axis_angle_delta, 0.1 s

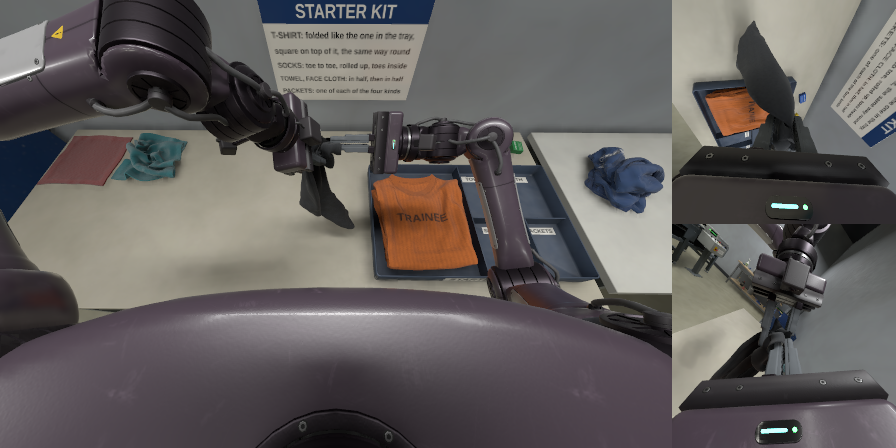R 456 0 394, -3 100 3, 63 -1 77, 2. L 448 35 379, 45 -38 -81, 89 10 45, 26. Base. Head 0 63. Camera 119 0 713, 45 0 -89, 0 -100 0

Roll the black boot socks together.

right position: 0.0 0.0 0.0; rotation: 0.35 -0.34 -0.87 0.2; gripper: 0.0
left position: -0.1 -0.1 0.0; rotation: -0.17 -0.19 -0.97 0.2; gripper: 2.5
base: 0.4 5.8 0.0
head: 0.1 0.0
